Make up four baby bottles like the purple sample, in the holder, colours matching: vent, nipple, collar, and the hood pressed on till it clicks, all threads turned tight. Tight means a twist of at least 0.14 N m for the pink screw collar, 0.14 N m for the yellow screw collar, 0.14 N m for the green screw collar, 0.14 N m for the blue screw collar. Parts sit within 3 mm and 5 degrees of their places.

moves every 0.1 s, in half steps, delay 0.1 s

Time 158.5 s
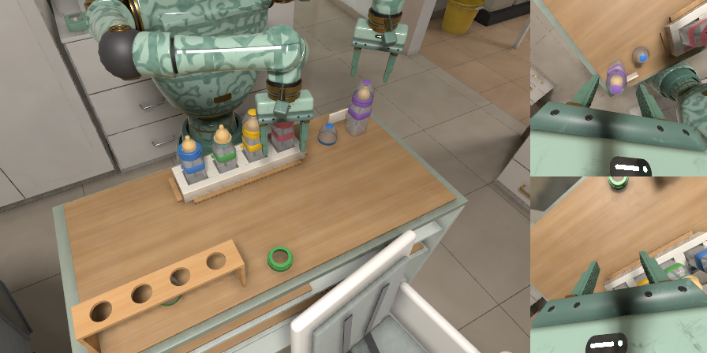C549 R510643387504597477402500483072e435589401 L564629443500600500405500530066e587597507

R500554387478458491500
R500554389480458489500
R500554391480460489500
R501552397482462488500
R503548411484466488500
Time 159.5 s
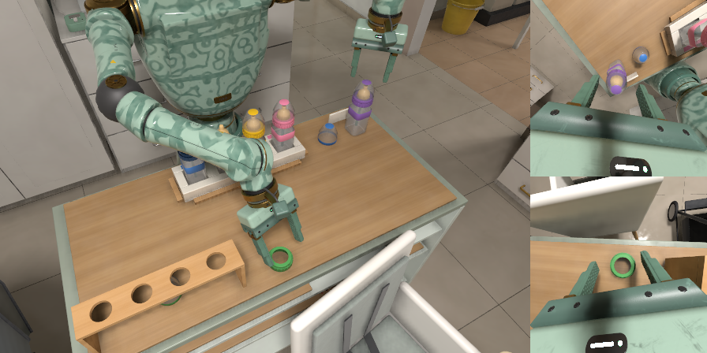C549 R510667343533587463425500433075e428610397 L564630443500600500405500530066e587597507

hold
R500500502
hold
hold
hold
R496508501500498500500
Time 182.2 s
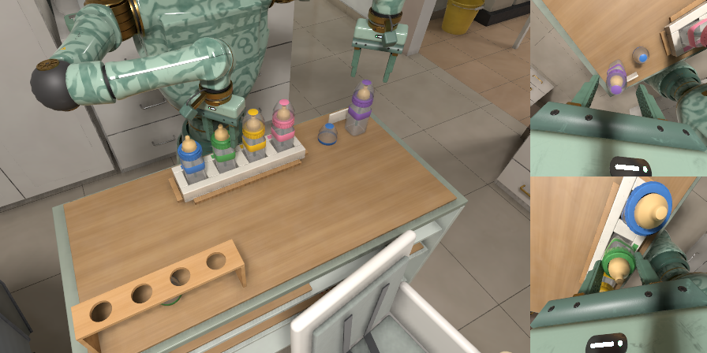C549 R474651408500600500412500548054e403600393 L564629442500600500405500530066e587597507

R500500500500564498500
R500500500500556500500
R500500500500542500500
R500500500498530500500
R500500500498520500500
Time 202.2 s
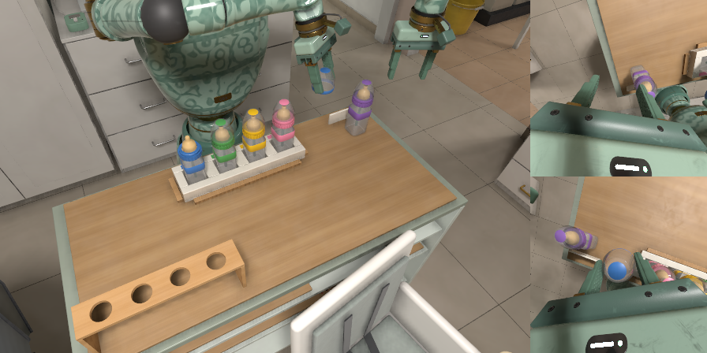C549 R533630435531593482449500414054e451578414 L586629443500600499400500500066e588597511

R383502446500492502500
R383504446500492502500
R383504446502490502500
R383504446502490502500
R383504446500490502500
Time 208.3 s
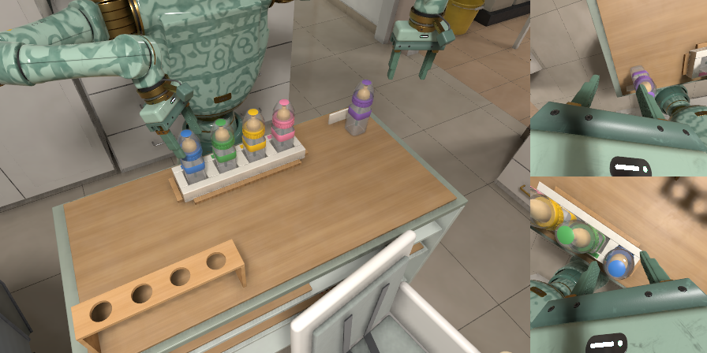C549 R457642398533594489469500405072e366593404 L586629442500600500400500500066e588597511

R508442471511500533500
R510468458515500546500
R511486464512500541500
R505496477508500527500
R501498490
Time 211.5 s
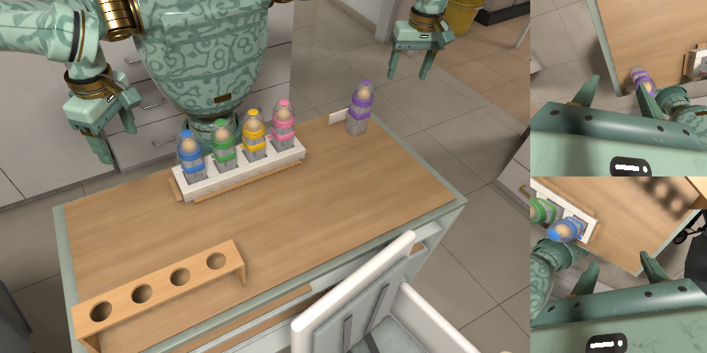C549 R431620372500600500469500405072e369577407 L586629442500600500400500500066e588597511

hold
hold
hold
hold
hold
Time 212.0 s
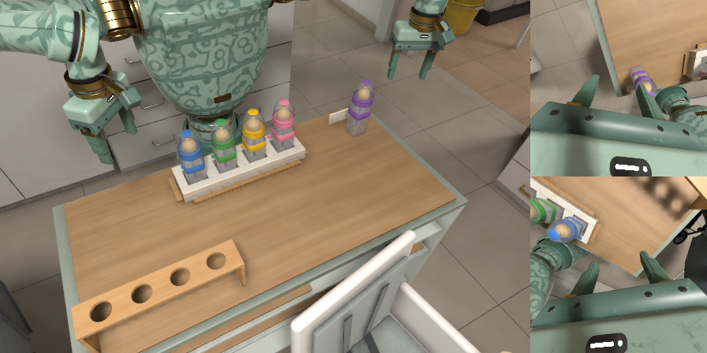C549 R431620372500600500469500405072e369577407 L586629442500600500400500500066e588597511

done
